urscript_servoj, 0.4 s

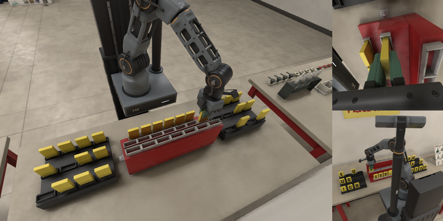R joints -28 15 113 0 52 -60, 417 191 146, 0 0 -100, 100 -4 0, 11. Torso joints 473. Base. Camera 730 -173 658, -57 32 -76, 42 91 6
servoj([-0.4912, 0.2585, 1.9660, 0.0005, 0.9136, -1.0441])
rq_move(225)
set_torso([0.473])
set_base([0.000, 0.000, 0.0000])

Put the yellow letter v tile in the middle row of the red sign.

servoj([-0.4918, 0.2688, 1.9714, -0.0006, 0.8966, -1.0423])
rq_move(184)
set_base([0.000, 0.000, -0.0001])
